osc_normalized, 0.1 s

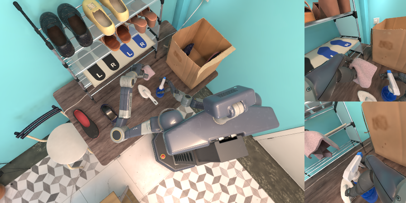R 415 146 152, 32 82 -47, 93 -36 0, 93, tips 15 -4 124, 21 108 123, 4 99 125, -13 99 122, -28 99 105. L 478 254 300, 3 -43 -90, -98 18 -11, 0, tips 23 -63 114, 21 -82 128, 5 -40 121, -12 -66 122, -27 -68 110. Base. Camera -70 390 1467, 28 -12 -95, -24 -97 5

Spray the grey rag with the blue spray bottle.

[0.000, 0.000, 0.000, 0.000, 0.000, 0.000, -0.93, 0.000, 0.000, 0.000, 0.000, 0.000, 0.000, 0.000, 0.000, 0.000, 0.000, 0.000, 0.000, 0.000, 0.000, 0.000, -0.032, 0.027, -0.002, -0.068, 0.103, 0.111, 1.00, 0.000, 0.000, 0.000, 0.000, 0.000, 0.000, 0.000, 0.000, 0.000, 0.000, 0.000, 0.000, 0.000, 0.000, 0.000, 0.000, 0.000, 0.000]
